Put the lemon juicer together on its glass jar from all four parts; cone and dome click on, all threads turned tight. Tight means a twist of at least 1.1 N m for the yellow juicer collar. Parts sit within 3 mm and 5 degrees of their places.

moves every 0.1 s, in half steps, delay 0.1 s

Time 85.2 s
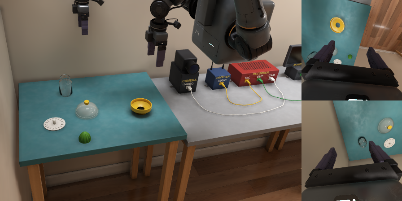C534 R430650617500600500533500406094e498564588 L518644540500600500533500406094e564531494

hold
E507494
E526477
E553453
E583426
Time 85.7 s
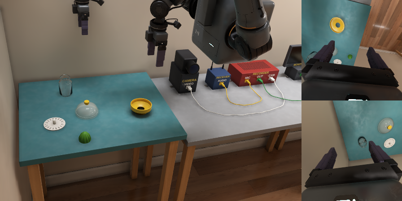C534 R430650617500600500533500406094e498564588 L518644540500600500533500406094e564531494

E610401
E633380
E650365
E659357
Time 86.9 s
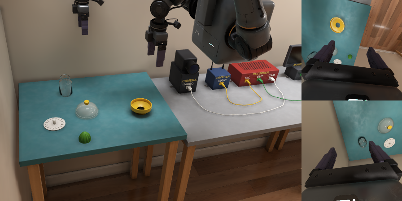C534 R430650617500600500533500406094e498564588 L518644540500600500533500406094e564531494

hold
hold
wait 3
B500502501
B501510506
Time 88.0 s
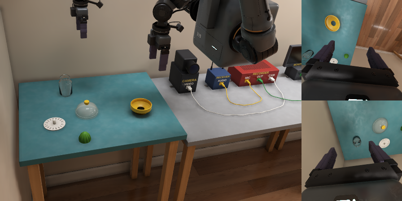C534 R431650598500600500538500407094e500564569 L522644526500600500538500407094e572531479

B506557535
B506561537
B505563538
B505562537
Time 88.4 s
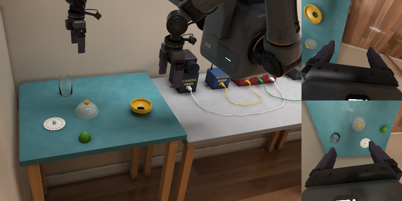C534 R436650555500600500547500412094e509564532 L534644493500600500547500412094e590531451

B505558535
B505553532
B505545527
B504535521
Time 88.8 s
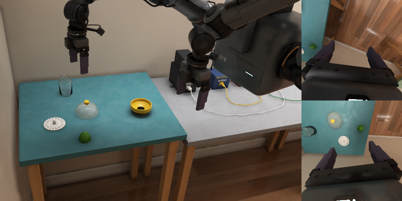C534 R446650514500600500557500418094e519564501 L550644463500600500557500418094e609531428

B503524515
B501512508
hold
hold
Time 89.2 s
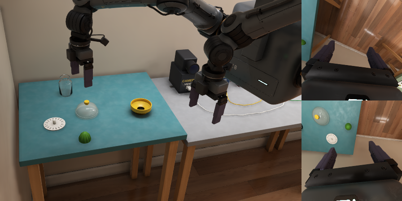C534 R451650499500600500560500420094e523564492 L556644452500600500560500420094e615531422

hold
hold
hold
hold
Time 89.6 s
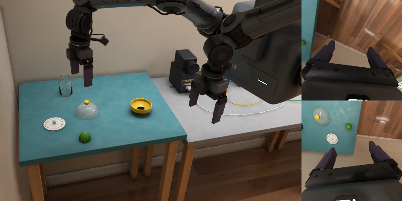C534 R450650500500600500560500420094e523564492 L556644453500600500560500420094e614531422

E499500
E490504
E473512
E450523
E425535
E401546
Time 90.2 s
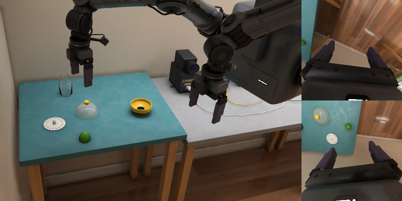C534 R450650500500600500560500420094e523564492 L556644453500600500560500420094e614531422

E380555
E362564
E346571
E335576
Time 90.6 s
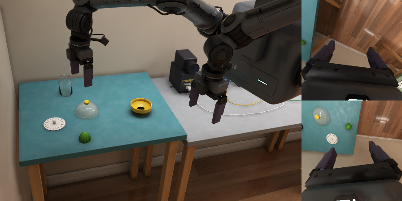C534 R450650500500600500560500420094e523564492 L556644453500600500560500420094e614531422

E327580
E323582
E323582
E328579
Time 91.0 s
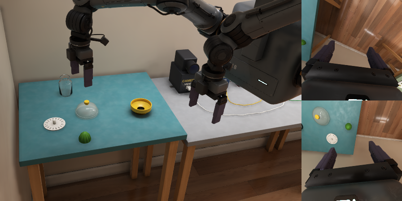C534 R450650500500600500560500420094e523564492 L556644453500600500560500420094e614531422

E337575
E350569
E367562
E386553
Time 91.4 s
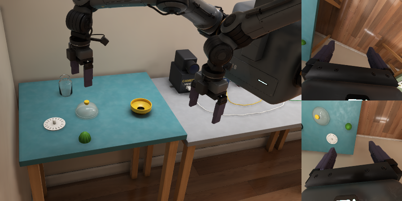C534 R450650500500600500560500420094e523564492 L556644453500600500560500420094e614531422

E408542
E433531
E459519
hold
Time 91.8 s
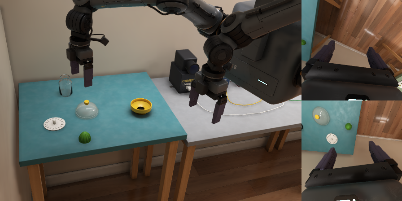C534 R450650500500600500560500420094e523564492 L556644453500600500560500420094e614531422

hold
hold
hold
hold
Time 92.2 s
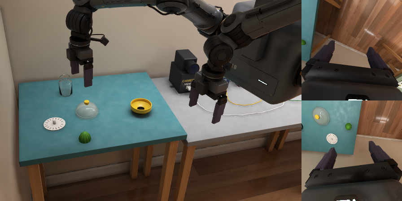C534 R450650500500600500560500420094e523564492 L556644453500600500560500420094e614531422

hold
R495502507500502500500 L493506508514498497500e492522457
R489504514500504500500 L487512518531498496500e483546417
R481506521500506500500 L478516527546496493500e481562402
R474508529498510501500 L470520535554494491500
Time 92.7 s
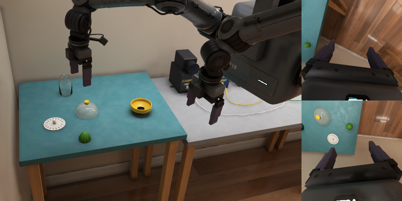C534 R448651503500600500557500418094e520565494 L553647457503598521561515422094e611539408

R465510542498514501500 L460528545558490491500
R458512554501516502482 L448534553559486493500
R447516569501522502500 L434542560553480494500
R439520579499528503500e444510566 L424550567547474495500
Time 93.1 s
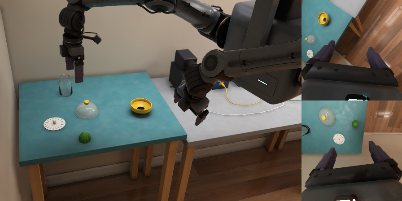C534 R438654514499600500546500411091e511567503 L542654468504579561570541442094e601562391

R434520591497532504500 L420552573539468494500
R436520592497532504500 L420550573531462491500
R438520596500534504500 L421548575527458491500
R441520596500538504500 L425548573524454490500
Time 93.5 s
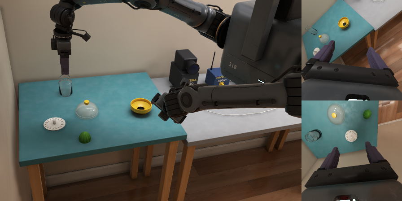C534 R424658535497600499522500402076e499572520 L524666484489561578585547475094e589587389

R447520596500540504500 L429546573522452487500
R453522595500540504500e471520586 L435544575524452486500e464588527
R460522589500540504500 L440542572527452487500
R467522586500540504500 L447542569527452487500
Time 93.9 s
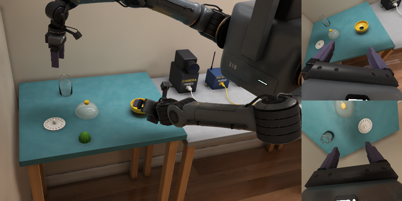C534 R413663556494600501491500400076e492577540 L509676500466549581591538516094e581608395

R472524583500540504500 L452542569529454486500
R477526580500542504500 L454544570533456486500
R483532578502544504500 L456546573534460488500
R491536576503546505500 L460548573535466489500
